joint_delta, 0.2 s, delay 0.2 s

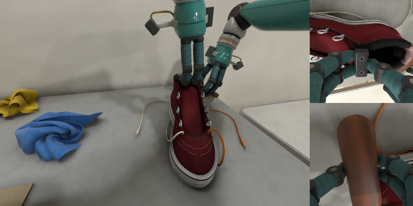R joints 70 43 -46 43 93 -89 -163, 583 -266 864, -9 42 -90, -98 12 15, 27, tips 0 -22 145, 12 21 145, -12 23 146. L joints 103 10 -78 60 92 -75 -123, 488 -163 952, 9 -16 -98, 97 -23 12, 12, tips 0 15 144, 12 -14 146, -12 -13 146. Torso joints 481. Base. Head -12 30. Camera 197 -19 1061, 85 -18 -50, -21 -98 0

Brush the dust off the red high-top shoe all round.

R508525512552503475539485t500531486i500473488m500477491 L499500499501499502499488t500469481i500525488m500524489 B500500500
